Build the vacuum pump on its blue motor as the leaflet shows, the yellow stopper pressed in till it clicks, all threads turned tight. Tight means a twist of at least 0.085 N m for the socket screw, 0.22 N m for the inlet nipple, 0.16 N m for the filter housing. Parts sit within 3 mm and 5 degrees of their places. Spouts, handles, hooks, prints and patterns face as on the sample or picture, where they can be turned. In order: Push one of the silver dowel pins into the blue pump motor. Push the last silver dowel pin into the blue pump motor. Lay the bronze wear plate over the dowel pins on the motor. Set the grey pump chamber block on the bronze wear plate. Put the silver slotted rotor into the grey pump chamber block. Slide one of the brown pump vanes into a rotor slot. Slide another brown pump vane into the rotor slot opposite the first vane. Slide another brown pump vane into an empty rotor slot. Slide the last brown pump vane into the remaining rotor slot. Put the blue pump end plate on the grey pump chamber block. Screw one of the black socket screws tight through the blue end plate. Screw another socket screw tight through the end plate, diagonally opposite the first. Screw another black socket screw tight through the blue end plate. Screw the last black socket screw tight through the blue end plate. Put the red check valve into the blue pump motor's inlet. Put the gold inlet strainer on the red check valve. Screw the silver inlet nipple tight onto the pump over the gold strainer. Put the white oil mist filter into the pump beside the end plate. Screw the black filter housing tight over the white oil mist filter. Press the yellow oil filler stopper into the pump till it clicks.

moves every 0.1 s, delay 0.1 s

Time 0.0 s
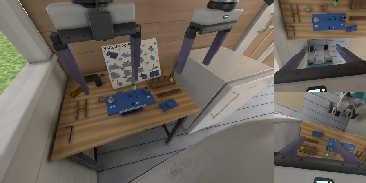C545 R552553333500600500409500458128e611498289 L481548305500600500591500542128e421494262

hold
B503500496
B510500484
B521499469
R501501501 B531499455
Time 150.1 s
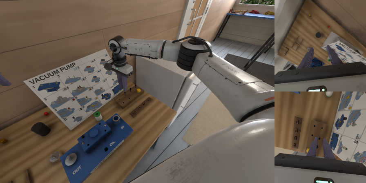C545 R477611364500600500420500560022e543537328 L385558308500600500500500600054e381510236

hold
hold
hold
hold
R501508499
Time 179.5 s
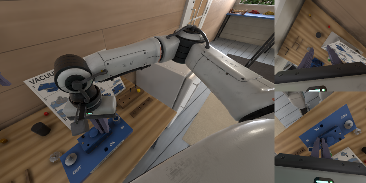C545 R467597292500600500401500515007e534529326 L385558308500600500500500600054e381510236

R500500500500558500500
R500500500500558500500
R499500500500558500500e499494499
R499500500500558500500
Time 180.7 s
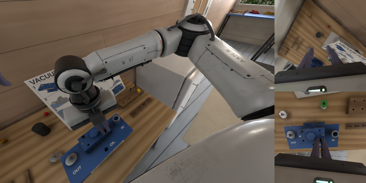C545 R467597292500600500588500547007e534523325 L385559309500600500500500600054e381510236

R500500501501558500500
R500500501501558500500e499489497
R500500501500559500500
R500500501500546500500
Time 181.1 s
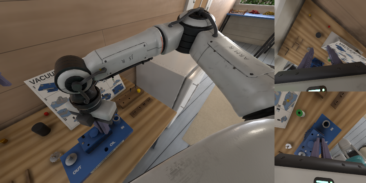C545 R467597292500600500588500453007e534518324 L385559308500600500500500600054e381510236

R500500501500522500500
hold
hold
R500500501500500500510
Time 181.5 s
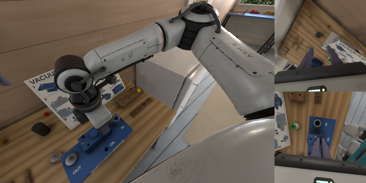C545 R466597292500600500570500429007e534517324 L385558308500600500500500600054e381510236

hold
hold
hold
R500500500500496500500
R500500500500475500500
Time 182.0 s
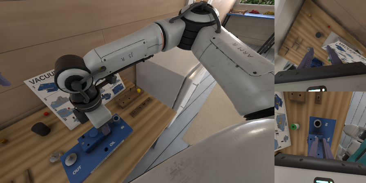C545 R466597292500600500570500428017e534517324 L385559308500600500500500600054e381510236

R500500500500454500500
R500500500500444500500
R500500500500442500500
R500500499500442500500
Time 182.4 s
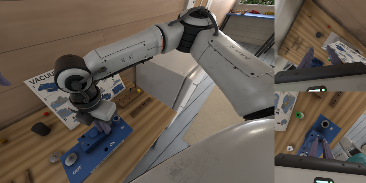C545 R466597292500600500597500477017e534520324 L385559308500600500500500600054e381510236

R500500500500442500500
R500500500500441500500
R500500500500441500500
R500500500500442500500e501503501
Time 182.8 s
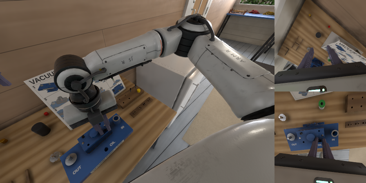C545 R467597292500600500580500560017e534523325 L385559308500600500500500600054e381510236

R500501500500442500500
R500500500500442500500
R500500500500442500500
R500500500500442500500
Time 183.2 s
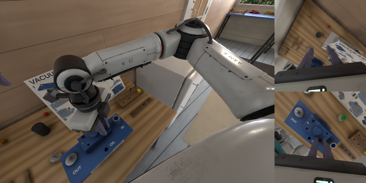C545 R467597292500600500495500600017e534526326 L385559308500600500500500600054e381510236

R500500500500442500500
R500500500500442500500
R500500500500442500500
R500500500500442500500
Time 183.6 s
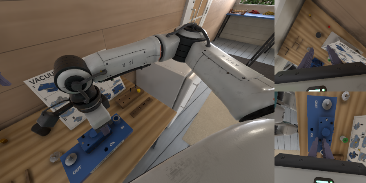C545 R467597292500600500420500560017e534529326 L385558308500600500500500600054e381510236

R500500500500442500500
R500500500500441499500e499502500
R500500500500441499500
R500500500500442500500
